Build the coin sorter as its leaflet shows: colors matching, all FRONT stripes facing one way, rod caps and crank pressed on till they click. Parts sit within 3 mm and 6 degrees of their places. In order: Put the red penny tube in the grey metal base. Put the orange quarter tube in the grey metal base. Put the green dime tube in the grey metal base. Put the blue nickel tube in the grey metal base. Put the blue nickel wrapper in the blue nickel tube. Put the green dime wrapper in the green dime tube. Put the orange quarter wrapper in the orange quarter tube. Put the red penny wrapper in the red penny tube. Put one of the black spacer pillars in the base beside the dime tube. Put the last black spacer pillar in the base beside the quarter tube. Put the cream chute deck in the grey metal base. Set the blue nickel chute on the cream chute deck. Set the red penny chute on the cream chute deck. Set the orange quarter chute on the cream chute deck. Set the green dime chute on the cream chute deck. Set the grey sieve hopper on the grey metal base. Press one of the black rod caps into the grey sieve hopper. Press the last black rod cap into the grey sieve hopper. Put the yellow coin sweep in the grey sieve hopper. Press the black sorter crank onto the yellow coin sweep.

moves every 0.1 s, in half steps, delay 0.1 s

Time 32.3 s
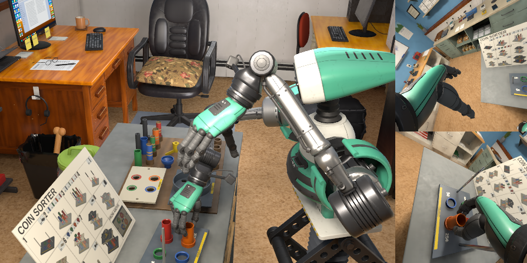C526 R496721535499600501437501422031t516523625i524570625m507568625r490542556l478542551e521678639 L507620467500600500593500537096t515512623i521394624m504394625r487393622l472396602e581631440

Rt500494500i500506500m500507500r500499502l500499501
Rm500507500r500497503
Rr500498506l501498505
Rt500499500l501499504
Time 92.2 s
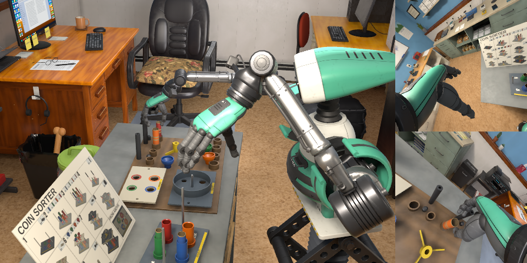C526 R457711689500600500400500505038t515521624i524573626m507574625r490540566l479539559e566661685 L507620467500600500593500537096t515512623i521394624m504394625r487393622l472396602e581631440

R501534502
R501532502
R500524500
R500512500
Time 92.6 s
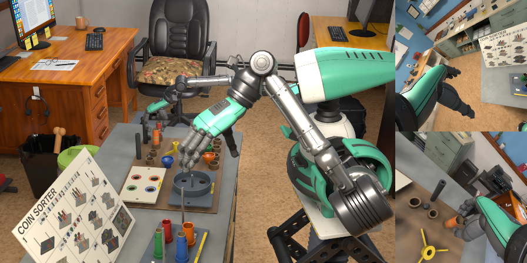C526 R457717689500600499400500505038t515521624i524573626m507574625r490540566l479539559e566661685 L507620467500600500593500537096t515512623i521394624m504394625r487393622l472396602e581631440

hold
hold
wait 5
R500498500t500504500i500494499m500495500
hold
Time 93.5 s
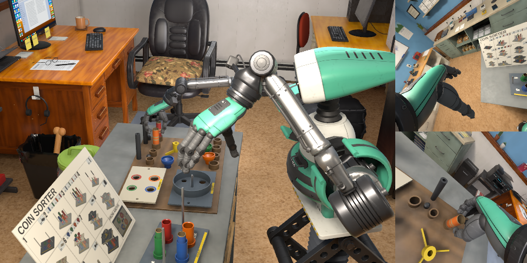C526 R457718689500600499400500505036t515521624i524572625m507573625r490540566l479539559e566661685 L507620467500600500593500537096t515512623i521394624m504394625r487393622l472396602e581631440

Rt500504500i500495500
Rt500503500i500496500m500495500
Rt500503500
Rt500503500i500496500m500495500
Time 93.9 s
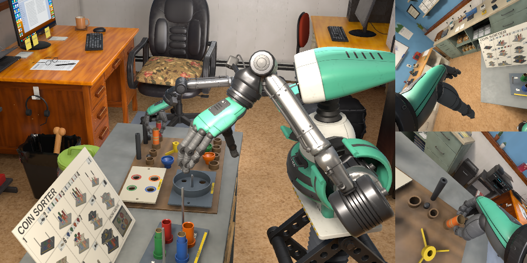C526 R457718689500600499400500505025t515526624i524566625m507566625r490540566l479539559e566661685 L507620467500600500593500537096t515512623i521394624m504394625r487393622l472396602e581631440

Rt500503500i500496500m500495500
Rt500499500i500498500m500495500
Rt500502500i499500500m500499500
Rt500507499i499498500m500499499r500500499l500500499
